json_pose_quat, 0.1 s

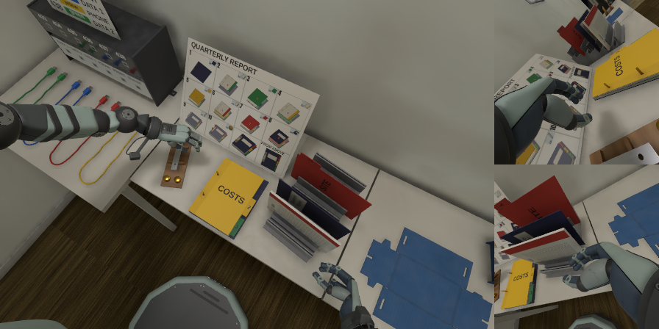R 420 -272 137, 17 92 -37, 79 -35 -51, 18, tips 12 24 104, 20 54 105, 5 55 106, -8 33 55. L 564 205 98, 14 -27 -95, -47 83 -31, 30, tips 12 -18 104, 20 -61 105, 5 -61 105, -9 -34 55. Base. Camera 307 -150 841, 36 22 -91, 48 -88 -2
{"right": {"position": [0.420, -0.272, 0.137], "rotation": [0.468, -0.760, -0.326, -0.312], "gripper": 0.018, "thumb": [0.012, 0.024, 0.104], "index": [0.020, 0.054, 0.105], "middle": [0.005, 0.055, 0.106], "ring": [-0.008, 0.033, 0.055]}, "left": {"position": [0.564, 0.205, 0.098], "rotation": [0.033, -0.248, 0.956, -0.151], "gripper": 0.030, "thumb": [0.012, -0.018, 0.104], "index": [0.020, -0.061, 0.105], "middle": [0.005, -0.061, 0.105], "ring": [-0.009, -0.034, 0.055]}, "base": [0.000, 0.000, 0.000]}

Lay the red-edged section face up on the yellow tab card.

{"right": {"position": [0.440, -0.303, 0.150], "rotation": [0.399, -0.741, -0.404, -0.359], "gripper": 0.019, "index": [0.021, 0.055, 0.105], "middle": [0.005, 0.055, 0.105]}, "left": {"position": [0.563, 0.204, 0.098], "gripper": 0.031, "thumb": [0.012, -0.018, 0.105], "index": [0.020, -0.060, 0.105]}}
